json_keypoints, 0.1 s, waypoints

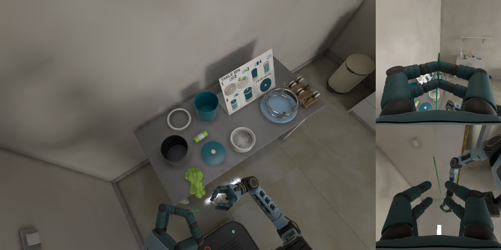R 379 -87 326, 6 89 45, -99 1 13, 24, tips 19 -20 131, 19 20 131, -19 20 131, -19 -20 131. L 390 -4 824, 34 -94 0, -94 -34 0, 0, tips 19 5 108, 19 -5 108, -19 -5 108, -19 5 108. Base. Camera 367 -28 1313, 38 -14 -91, -52 -85 -9
{"right": {"points": [371.5, -194.1, 272.4, 400.9, -87.1, 323.1, 357.4, -86.8, 328.7], "thumb": [18.5, -20.2, 130.9], "index": [18.6, 19.9, 131.1], "middle": [-18.6, 19.5, 130.7], "ring": [-18.6, -19.8, 131.2]}, "left": {"points": [349.3, 109.2, 824.0, 380.3, -7.1, 824.3, 399.2, -0.4, 824.3], "thumb": [18.6, 4.7, 107.6], "index": [18.6, -5.3, 107.7], "middle": [-18.6, -5.0, 107.9], "ring": [-18.6, 5.3, 108.0]}, "base": [0.0, 0.0, 0.000]}

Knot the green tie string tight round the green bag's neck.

{"right": {"points": [354.9, -176.8, 268.6, 395.1, -79.3, 330.1, 351.2, -73.6, 333.7], "thumb": [18.5, -20.4, 131.0], "index": [18.6, 20.5, 131.1], "middle": [-18.6, 19.8, 130.8], "ring": [-18.6, -20.7, 131.2]}, "left": {"points": [349.2, 109.4, 824.5, 380.4, -6.9, 824.4, 399.4, 0.0, 824.4], "thumb": [18.6, -5.8, 98.8], "index": [18.6, 10.4, 92.7], "middle": [-18.6, 10.8, 92.9], "ring": [-18.6, -10.5, 92.9]}, "base": [-0.5, 0.4, 0.000]}
